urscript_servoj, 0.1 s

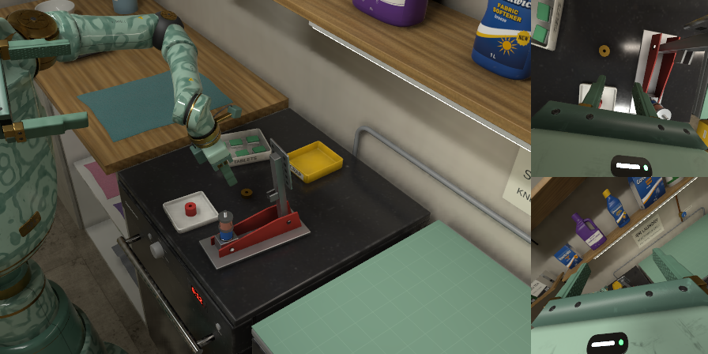R joints 83 47 -31 133 -136 76 41, 427 -109 608, 73 68 -8, 62 -70 -37, 110. L joints 73 61 -86 117 88 -105 -43, 439 328 137, 24 25 -94, 70 -71 -1, 48. Torso joints 412. Base. Camera 878 -618 973, -26 73 -63, 94 35 1
servoj([1.4516, 0.8277, -0.5483, 2.3213, -2.3821, 1.3349, 0.7215]) # right
rq_move(0) # right
servoj([1.2747, 1.0604, -1.5056, 2.0476, 1.5306, -1.8394, -0.7467]) # left
rq_move(144) # left
set_torso([0.412])
set_base([0.000, 0.000, 0.0000])

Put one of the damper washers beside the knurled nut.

servoj([1.4533, 0.8277, -0.5478, 2.3200, -2.3805, 1.3355, 0.7206]) # right
servoj([1.3196, 0.9838, -1.5576, 2.1142, 1.4703, -1.8984, -0.7182]) # left
set_base([0.000, 0.000, 0.0004])
